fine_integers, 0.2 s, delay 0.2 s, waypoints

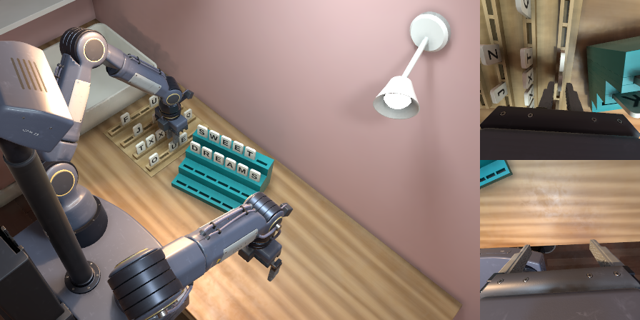R 261 -321 281, 0 0 -100, 0 -100 0, 110. L 494 220 83, 0 0 -100, -3 -100 0, 21. Base. Camera -168 -573 1342, 48 36 -80, 66 -75 6
26071,-32065,28142,-31411,-3,32,11000,49391,22000,8275,31394,-528,19,2106,0,0,0

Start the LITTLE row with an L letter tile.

26075,-32083,28098,-31410,-6,11,11000,49336,21949,7509,31394,-527,17,2106,-7,1,-4
